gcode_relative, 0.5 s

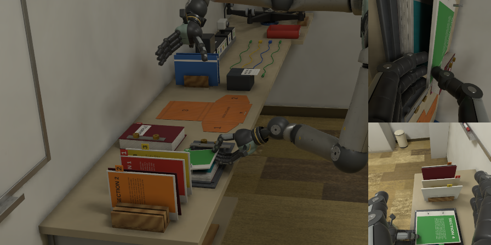R 688 78 410, 1 88 -48, 100 -1 -1, 126, tips 0 -75 145, 23 74 147, 0 74 147, -23 74 147. L 593 48 63, 90 -3 -44, 44 1 90, 3, tips 0 11 144, 23 -10 147, 0 -10 147, -23 -10 147. Base. Camera 156 1902 956, 26 -89 -38, -96 -26 -6

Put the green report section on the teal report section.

T1 G91 G1 X-0.3 Y0.2 Z0.2
T2 G91 G1 X-38.8 Y11.5 Z17.2 A-6.9 B1.7 C1.3 S13.8
T2 M100 (thumb) 0.0 4.5 1.7
T2 M100 (index) 0.0 -3.7 -0.1
T2 M100 (middle) 0.0 -5.2 -0.1
T2 M100 (ring) 0.0 -5.9 0.0
